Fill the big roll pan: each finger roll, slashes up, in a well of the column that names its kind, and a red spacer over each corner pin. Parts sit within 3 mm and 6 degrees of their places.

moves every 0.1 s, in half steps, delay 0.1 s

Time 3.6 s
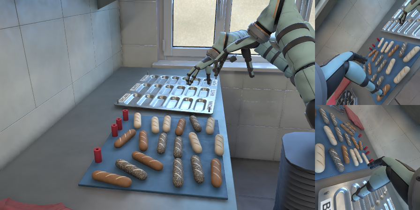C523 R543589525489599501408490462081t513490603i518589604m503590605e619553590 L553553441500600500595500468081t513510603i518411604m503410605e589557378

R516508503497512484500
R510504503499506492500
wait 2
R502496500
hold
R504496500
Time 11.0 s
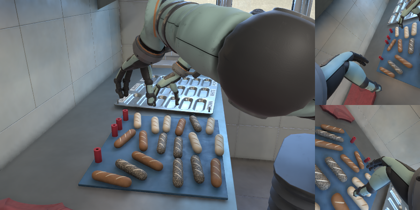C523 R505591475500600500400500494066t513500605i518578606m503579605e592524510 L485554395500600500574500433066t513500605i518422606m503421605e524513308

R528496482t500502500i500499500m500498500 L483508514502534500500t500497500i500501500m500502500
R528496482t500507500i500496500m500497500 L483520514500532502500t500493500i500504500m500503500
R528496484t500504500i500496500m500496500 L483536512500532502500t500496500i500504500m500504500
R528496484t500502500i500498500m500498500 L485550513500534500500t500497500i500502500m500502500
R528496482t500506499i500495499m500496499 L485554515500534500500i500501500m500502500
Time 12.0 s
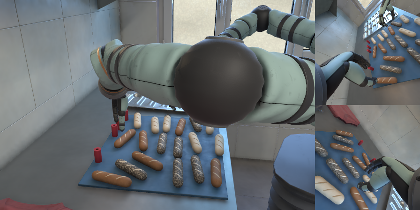C523 R519591466500600500400500494038t513515604i518564605m504566605e596522512 L473575402500600500520500402037t513484604i518436605m504434605e514520317

R526506482 L483554514500532502500t500502500
R528518482e498504500 L483556514500532502500
R528530482e494516499 L483556512500534502500
R528540484 L485554513500534502500
R525546486 L485554513500530502500
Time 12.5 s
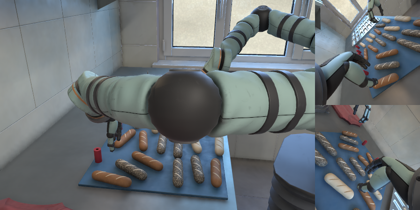C523 R525595461500600500400500494040t513513604i518566605m504566605e596523513 L468592406501600500488500401041t513487604i518434605m504434605e506531327

R523546486 L487554513500526502500
R517542490 L491550509500520502500e488558539
R513536493 L495544506500512502500e496556526
R508524497 L500532500
R504514498 L502516500500502500500
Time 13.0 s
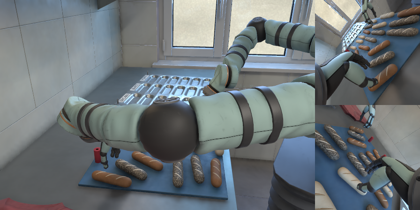C523 R530608458500600500400500494040t513513604i518566605m504566605e595533514 L464607409500600500466500406041t513487604i518434605m504434605e503546337

L502506500
R504500500
hold
R502498500 L504496500
hold
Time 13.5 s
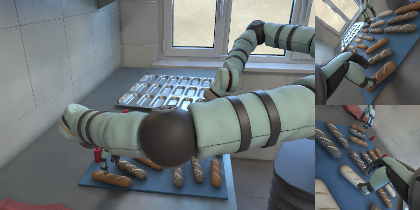C523 R530610458500600500400500493040t513513604i518566605m504566605e595535514 L464610409501600500465501406041t513487604i518434605m504434605e503548338

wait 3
L504494500
L506492501
hold
hold
R504514498 L502512498
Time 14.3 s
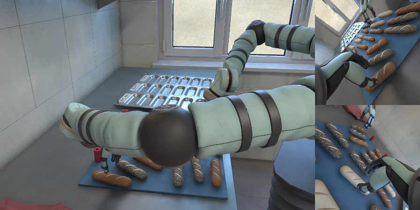C523 R530610458500600500400500493040t513513604i518566605m504566605e595535514 L464610409500600500465500406041t513487604i518434605m504434605e503547337

R504532496 L500530496
R502538498 L500538496
R502536500 L500534498e503534510
R502526500 L502524500e503530510
R502514500t500503500i500497500m500497500 L504514500t500497500i500503500m500503500
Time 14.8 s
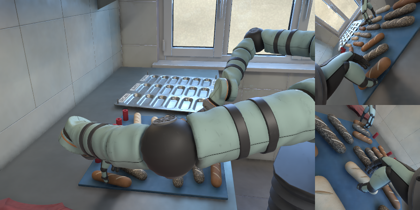C523 R530619457500600500400500493040t513513604i518566605m504566605e594542513 L464618408501600500465501406041t513487604i518434605m504434605e503553339

R504506498t500505500i500495500m500495500 L504504500500500502500t500495500i500505500m500505500
Rt500505500m500495500 L504500500t500495500i500505500m500505500
R502498500t500505500i500495500m500495500 Lt500496500i500505500m500505500
Rt500504500i500495500m500495500 Lt500496500i500505500m500505500
Rt500499500m500495500 Lt500496500i500505500m500505500
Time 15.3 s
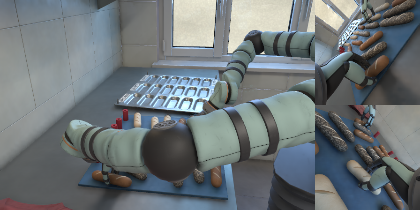C523 R530621457500600500400500493029t513518605i518560605m504560605e594544513 L464620408500600500465500406030t513482605i518440605m504440605e504555339

Rt500502500i500499500m500500499 Lt500499500i500501500m499500500
Rt500504499 Lt500497499i500502499m500500499
R504496500t500506499i500499500m500500499 Li500501499
R504490500m500499500 L502490500t500495499i500503499m500502499
R502482500m500498500 L502482500m500502500
R502466500e498470500 L504464500
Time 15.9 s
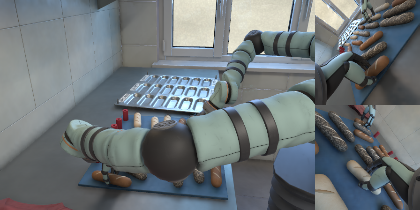C523 R530620457500600500400500494028t513519604i518559606m504559605e594543513 L464620408500600500465500406027t513481604i518442605m503441605e504555339

R504448500 L504448500
R502434500 L502436498
R502432498 L504432498
R502440500 L504440500
R502454500 L502456500
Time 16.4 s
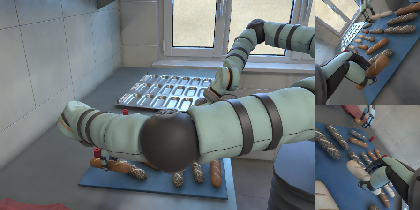C523 R530607457500600500400500494027t513519604i518559606m504559605e595532514 L464607408500600500465500406026t513481604i518442605m503442605e503548336

R502474502 L502476502
L504490502
hold
hold
hold
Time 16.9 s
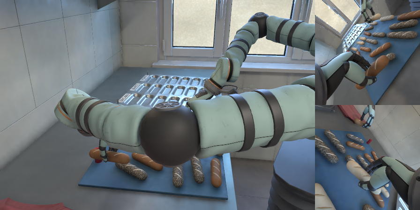C523 R530601457500600500400500494027t513520604i518559606m504559605e596528514 L464601408500600500465500406026t513481604i518442605m503442605e503545335

hold
hold
R504498500
L502496500
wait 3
B501496501
B501490504
B502482507
B503475510
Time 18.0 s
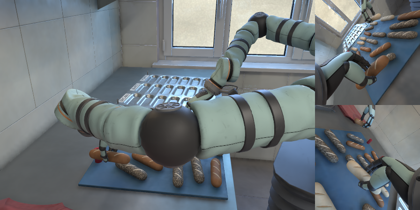C523 R530601458500600500400500493027t513520604i518559606m504559605e596528515 L464601409500600501466501406026t513481604i518442605m503442605e504545337

B504468513
B505462515
B506456517
B507451519
B508446521
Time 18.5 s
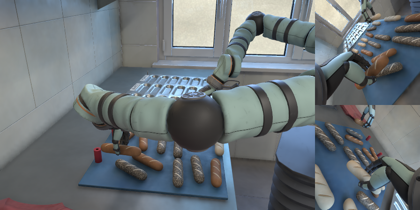C523 R535601471500600500401500488027t513520604i518559606m504559605e598528531 L472601418500600500471500404026t513481604i518442605m503442605e515545348

B508441523
B509437525
R504496500 B509434526
B510432526
B510431527
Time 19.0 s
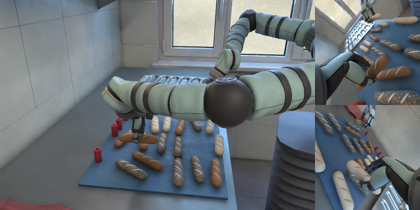C523 R542601493500600500402500479027t513520604i518559606m504559605e599528558 L483601434500600500479500402026t513481604i518442605m503442605e533545368

L502496500t501497500m500502500 B510430527
B510430527
B510431527
B510432527
B509434526
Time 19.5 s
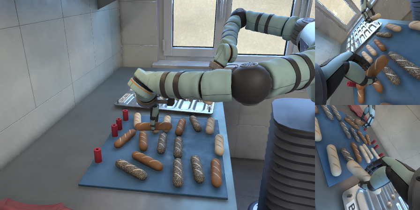C523 R547601519500600500405500469027t513520604i518559606m504559605e597528590 L495601455500600500490500401026t513481605i518443605m503443605e551545394

B509438525
B508442523
B508446521
B507451519
B506456517
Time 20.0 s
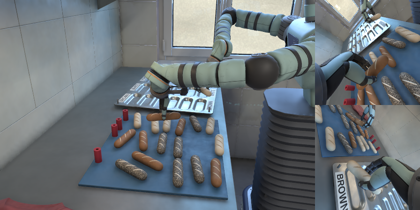C523 R549601542500600500408500460027t513520604i518559606m504559605e592528617 L503601473500600500499500400026t513481605i518443605m503443605e565545418

B505462515
B504468512
B503475510
B502483507
B501490504
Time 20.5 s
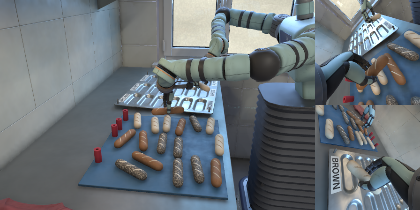C523 R550601556500600500411500455027t513520604i518559606m504559605e588528633 L507601485500600500504500400026t513481605i518443605m503443605e572545433

hold
hold
hold
hold
hold
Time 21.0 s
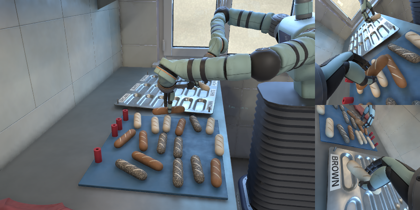C523 R550601557500600500411500455027t513520604i518559606m504559605e588528635 L508601486500600500505500400026t513481605i518443605m503443605e573545435

R499496510500504500500 L509494515500494500500
R492496517500508500500 L514496527500486500500
R488496525500514500500 L518496542500476500500
R483498533500518500500 L523494554500468500500
R480496538500520502500 L525494561500466500500
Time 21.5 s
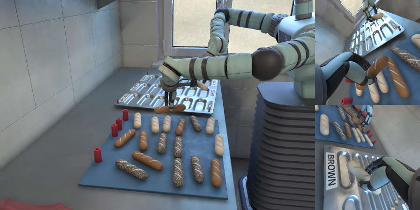C523 R548601560500600500408500460027t513520604i518559606m504559605e588528636 L510601491500600500516500401026t513481605i518443605m503443605e574544433

R480496538500520502500 L525496561500466500500
R481496536500520500500 L525496561500466500500t499497499i500502500m500501499
R481498536500520500500 L525496561500466500500
R481496536500520500500 L525496561502466500500e482476524
R481496536500520500500 L525496561502466500500
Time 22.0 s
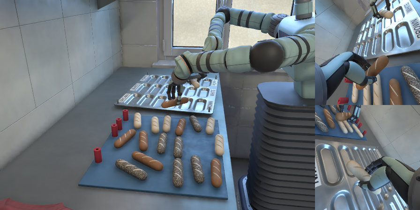C523 R542601570500600500402500478027t513520604i518559606m504559605e591528640 L516601507500600499547500412026t513481604i518443605m503443605e573539434

R483496537500520500500 L525496559500466500500
R481498536500520502500 L525496559500466500500
R481498534502520502500 L525496559500466500500
R481496534502520500500 L525496561500466500500
R481496534500520500500 L523496560500466500500
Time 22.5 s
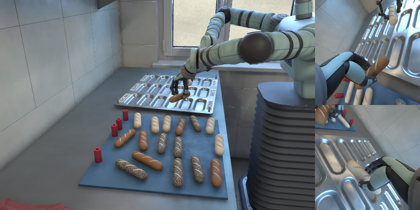C523 R536601580500600500400500497027t513520604i518559606m504559605e592528642 L522601524500600500572500431026t513481604i518443605m503443605e568535442

R481498536500520500500 L523498558500464500500
R481506536500520500500 L525506559500464500500
R483516535500518500500e496510498 L525516559502466500500
R483530531500518502500e493516493 L523530554502468500500
R483540529502516502500 L520538548500472500500
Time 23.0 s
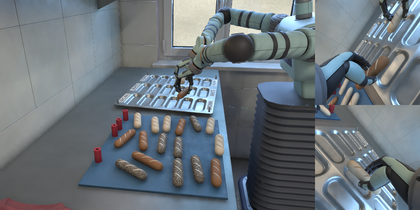C523 R530604590500600500401500516027t513520604i518559606m504559605e593529643 L528603540500600500591500458026t513481604i518443605m503443605e560539459

R488542521502512500500 L515540536500480500500
R495536512500508500500 L512536523500486500500
R499524506 L507524509
R502514500 L504514500
R502506498
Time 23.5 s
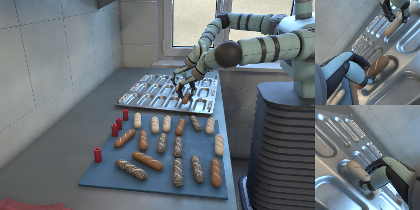C523 R526614595500600500403500526027t513520604i518559606m504559605e591535641 L531614549500600500597500474026t513481604i518443605m503443605e558546471

L502500498
hold
hold
Lt501496500
hold
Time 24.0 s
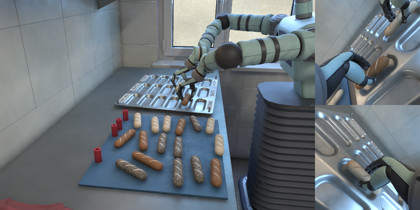C523 R526616595500600500403500526027t513520604i518559606m504559605e591536641 L531615549500600500596500474026t513481604i518443605m503443605e558547471

hold
hold
R502496498
L500496498
hold
R502496498
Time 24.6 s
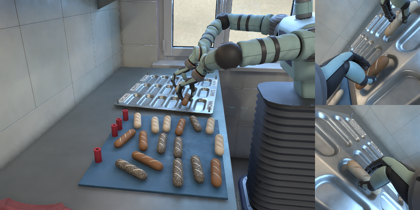C523 R526616595500600500403500526027t513520604i518559606m504559605e591536641 L531615549500600500596500474026t513481605i518443605m503443605e558547471

hold
hold
R500504498t500501500m500499500 L502506500500496500500t500498499
R498514498 L502516502500494500500
R498516498 L500518500
R500514498t500501500i500499500 L502514500t500498500i500501500m500501500
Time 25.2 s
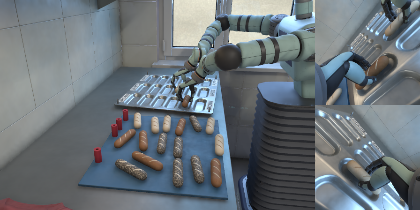C523 R526618595500600500403500526027t513519604i518558606m504559605e590538640 L531618549500600500597500476026t513481604i518443605m503443605e558549472

R502508500i500499500m500499500 L502508500t500499500m500501500
R504502500t500499500i500501500m500501500 L502502498t500501500i500499500m500499500
Ri500502500m500502500 Lt500501500i500498500m500498500
R502496498t500498500i500503500m500503500 Lt500502500i500497500m500497500
R502494498 L502494500i500496500m500497500
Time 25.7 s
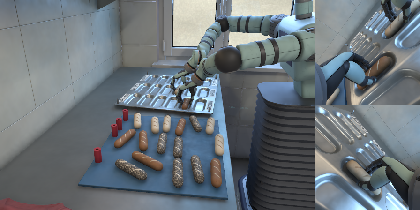C523 R526620595500600500403500526028t513519604i518560606m504560605e590539640 L531620549500600500597500476028t513482604i518441605m503441605e558551472

R502488498t500497500 L502490500m500497500
R502474500t500493500i500505500m500505500 L502474498t500504500i500495500m500494500
R502456500t500495500 L502456498e496470498
R502438498 L502440500e496458498
R502428498 L502430500
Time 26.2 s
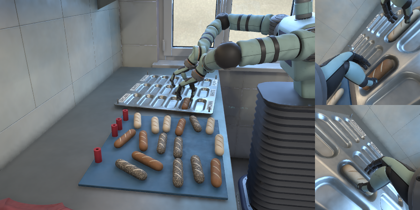C523 R526613595500600500403500526040t513513604i518565606m503565605e591536641 L531613549500600500597500476039t513486604i518435606m503435605e558547472

R502436498 L502438500
R502452500 L502452498
R502472500 L502472498
Re498490496
hold
